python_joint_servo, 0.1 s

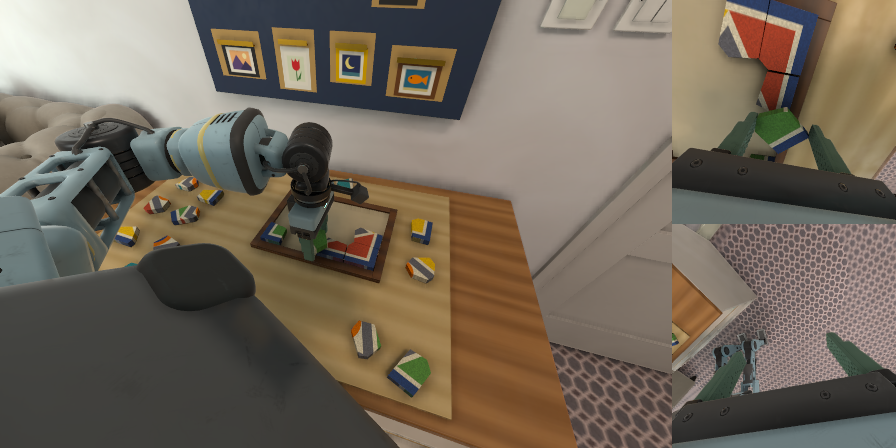R joints 39 122 11 108 126 -96 21, 376 -446 333, 0 0 -100, 0 -100 0, 110. L joints 100 69 -71 123 -98 93 -12, 427 326 65, 1 0 -100, -90 -43 -1, 70. Torso joints 335. Base. Head 43 46. Camera 197 55 477, 51 48 -71, 68 -73 0
right.servo_j([0.677, 2.122, 0.200, 1.878, 2.196, -1.683, 0.367])
right.gripper.move(0.110)
left.servo_j([1.747, 1.201, -1.239, 2.148, -1.707, 1.621, -0.206])
left.gripper.move(0.070)
torso.move(0.335)
base.move(0.000, 0.000, 0.000)
head.move(0.749, 0.796)

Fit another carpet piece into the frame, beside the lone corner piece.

right.servo_j([0.675, 2.123, 0.200, 1.877, 2.196, -1.683, 0.367])
left.servo_j([1.711, 1.284, -1.209, 2.121, -1.701, 1.593, 0.086])
left.gripper.move(0.068)
